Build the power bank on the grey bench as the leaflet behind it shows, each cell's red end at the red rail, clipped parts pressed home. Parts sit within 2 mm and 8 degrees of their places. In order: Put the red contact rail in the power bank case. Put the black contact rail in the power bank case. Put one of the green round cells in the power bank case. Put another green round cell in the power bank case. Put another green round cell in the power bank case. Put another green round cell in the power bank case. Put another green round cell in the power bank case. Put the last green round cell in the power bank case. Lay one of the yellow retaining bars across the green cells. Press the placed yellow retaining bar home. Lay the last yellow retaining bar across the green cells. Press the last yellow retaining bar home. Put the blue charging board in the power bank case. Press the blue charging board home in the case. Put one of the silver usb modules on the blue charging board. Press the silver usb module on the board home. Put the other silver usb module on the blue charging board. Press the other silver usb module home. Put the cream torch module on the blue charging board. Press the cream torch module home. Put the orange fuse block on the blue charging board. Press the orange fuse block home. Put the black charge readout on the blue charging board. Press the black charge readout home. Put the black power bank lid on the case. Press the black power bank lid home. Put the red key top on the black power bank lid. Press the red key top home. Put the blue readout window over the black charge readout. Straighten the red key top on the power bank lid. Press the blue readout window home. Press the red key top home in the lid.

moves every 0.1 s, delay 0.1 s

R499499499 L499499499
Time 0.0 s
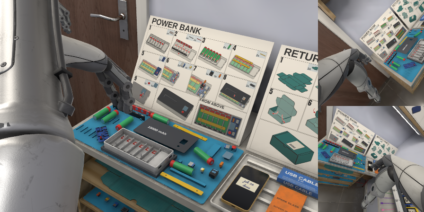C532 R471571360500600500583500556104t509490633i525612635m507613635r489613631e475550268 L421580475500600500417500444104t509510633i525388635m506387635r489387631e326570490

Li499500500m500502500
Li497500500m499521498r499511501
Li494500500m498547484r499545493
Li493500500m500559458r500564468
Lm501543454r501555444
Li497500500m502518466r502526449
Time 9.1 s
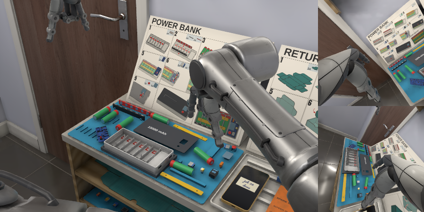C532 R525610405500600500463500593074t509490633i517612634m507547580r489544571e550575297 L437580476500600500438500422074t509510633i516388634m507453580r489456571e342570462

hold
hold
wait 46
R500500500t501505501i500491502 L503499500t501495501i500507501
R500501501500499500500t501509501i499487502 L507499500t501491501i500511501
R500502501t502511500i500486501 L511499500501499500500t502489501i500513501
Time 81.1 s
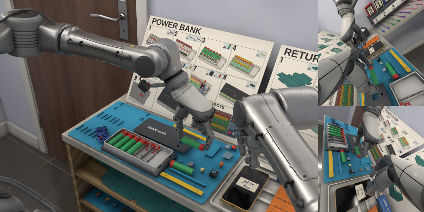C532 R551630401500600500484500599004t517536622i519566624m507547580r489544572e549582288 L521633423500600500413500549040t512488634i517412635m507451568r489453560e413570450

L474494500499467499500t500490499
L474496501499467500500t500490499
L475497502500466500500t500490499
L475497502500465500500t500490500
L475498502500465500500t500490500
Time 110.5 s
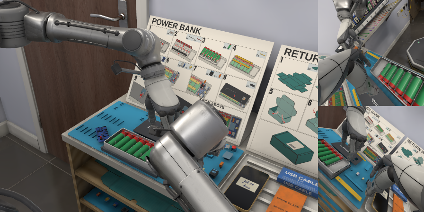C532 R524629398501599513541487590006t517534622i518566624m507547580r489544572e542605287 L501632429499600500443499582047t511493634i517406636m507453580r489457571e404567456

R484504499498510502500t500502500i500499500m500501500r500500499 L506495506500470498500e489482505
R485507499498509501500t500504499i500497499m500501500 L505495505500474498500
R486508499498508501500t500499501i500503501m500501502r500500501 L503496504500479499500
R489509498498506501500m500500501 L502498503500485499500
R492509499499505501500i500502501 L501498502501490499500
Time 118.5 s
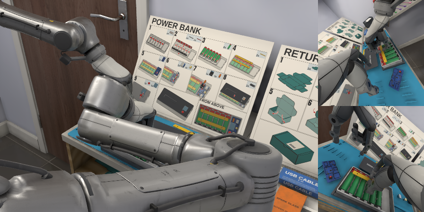C532 R485639433500600508562494578000t518539623i519561625m507548568r489546560e532591345 L469630459500600500406500535047t511493634i517406636m507453580r489457571e362555465

hold
R500499499
R500500499501500502500
R501501499503500505500
R501503498503500506500
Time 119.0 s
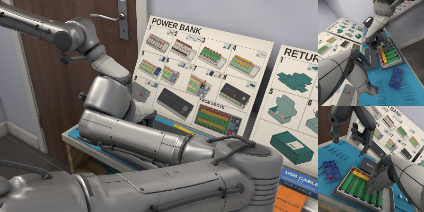C532 R485640433499600509562494578000t518539623i519561625m507548568r489546560e532591345 L469630459501600500406500535047t511493634i517406636m507453580r489457571e362555465

R501503498
R500503499
R500502499
hold
hold
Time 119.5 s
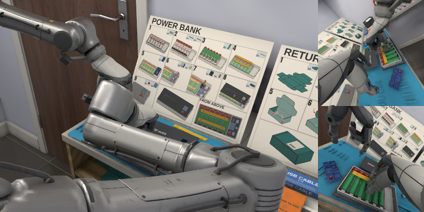C532 R485641433493599511562495578000t518539623i519560625m507548568r489546560e533594342 L469630459501600500406500535047t511493634i517406636m507453580r489457571e362555465

hold
R500500499500501500500
hold
R500500499500501500500
hold
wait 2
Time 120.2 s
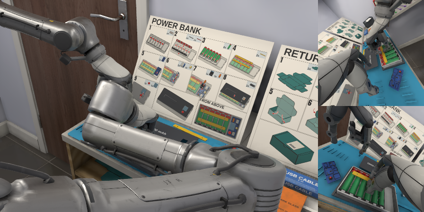C532 R485641433494599511563495577000t518539623i519560625m507548568r489546560e533594342 L469630459500600500406500535047t511493634i517406636m507453580r489457571e362555465

hold
R500500499500501500500
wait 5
R499500498
R499500498500501500500
hold
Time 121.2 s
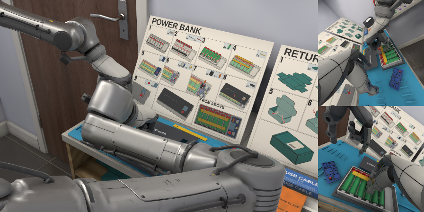C532 R485641433494599511564495577000t518539623i519560625m507548568r489546560e533594342 L469630459500600500406500535047t511493634i517406636m507453580r489457571e362555465

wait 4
Lt501496501i500496499m500500501
Lt504474502i502481496m499501516r500501507
Lt510444495i506458485m497469549r498491536
Lt515421477i508454479m497412548r495446557
Lt515428467i510462476m499390516r492399534
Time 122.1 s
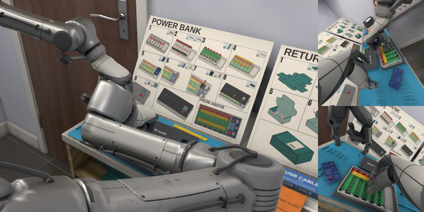C532 R485641433494599511565495576000t518539623i519560625m507548568r489546560e533594342 L469630459500600500406500535034t515469636i518386632m506452601r489458583e362555465

Lt510456472i507480484m501416485r493397497
Lt504482486i504489489r497437476
Lt501497497i500499500m500492494r500484488
Lt499506502i493523519m499523514r501505504
Lt497521497i490560532m499574517r503552522
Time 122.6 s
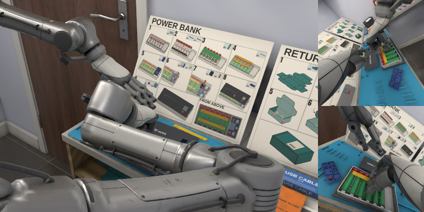C532 R485641433494599511565495576000t518539623i519560625m507548568r489546560e533594342 L469630459501600500406500535039t529399605i528347606m505341616r481347609e362555465

Lt494541487i491589525m501605481r506596500
Lt494546482i497577508m503584451r507596460
Lt496534484i501544498m502539450r506557447
Li501518497
Lt500502497i500504499m500501492
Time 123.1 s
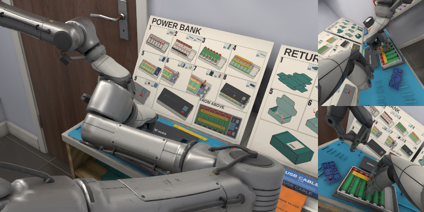C532 R485641433494599511565495576000t518539623i519560625m507548568r489546560e533594342 L469630459500600500406500535000t522449593i518442636m506452588r489455586e362555465

Lt500501498i500502499r500500493
Rt500504499i501496498 Lt500501498
Rt500501500i500499500
Rt500499500i500501500 Li500501500
Li500502500
